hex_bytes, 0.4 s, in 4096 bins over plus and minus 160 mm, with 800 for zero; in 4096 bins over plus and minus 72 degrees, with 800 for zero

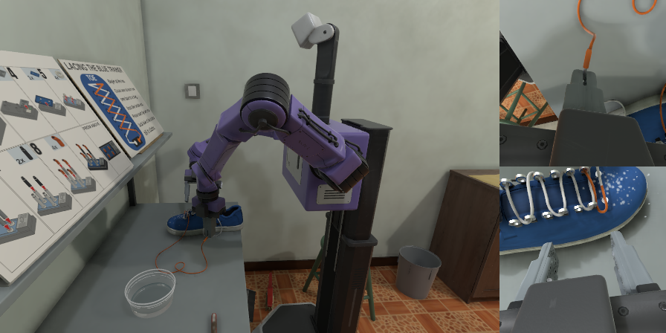R -213 475 995, 3 79 -61, -100 -1 -6, 60. L -117 471 746, 2 100 2, -90 1 43, 2. Base. Camera 567, 1 31 95, 100 -2 0

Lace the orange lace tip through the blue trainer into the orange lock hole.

8008008008008008005C95C39B0AF77EB7DB655FFF800800800
